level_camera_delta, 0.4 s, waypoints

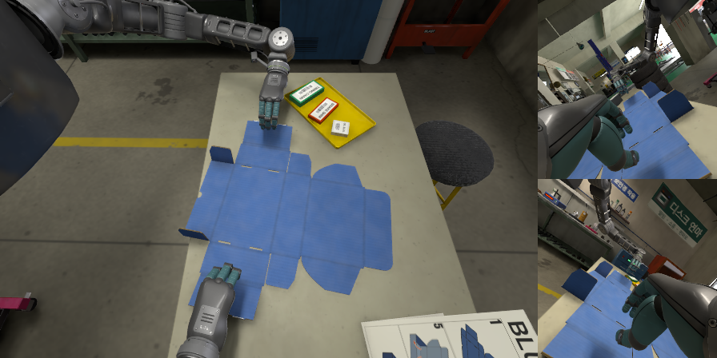R -109 572 70, 9 90 42, 18 -43 88, 29, tips 15 25 124, 21 69 125, 4 69 125, -12 70 121. L -18 573 526, -8 90 -42, 17 43 89, 30, tips 15 -25 124, 21 -69 126, 4 -70 125, -12 -70 122. Base. Camera 667, -2 87 50, 100 2 0

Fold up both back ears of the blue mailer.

R582513494497500500499t500500500i500499500m500500500r500500500 L576514474503500500499t500500500i500501500m500501500r500500500 B500500500
